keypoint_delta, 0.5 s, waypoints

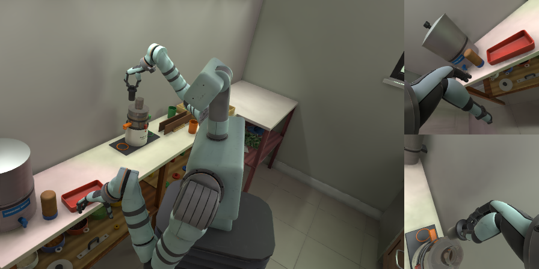R -229 551 1269, -1 100 0, -100 -1 5, 15, tips 14 24 104, 18 52 105, 3 52 106. L -207 758 673, 0 100 0, 99 0 -15, 81, tips 13 10 103, 18 -89 104, 3 -89 105. Base. Camera 883, 10 50 86, 98 -19 0

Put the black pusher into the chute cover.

R530494540486499500516500499t500510497i500494498m501496498 L500500500 B500500500
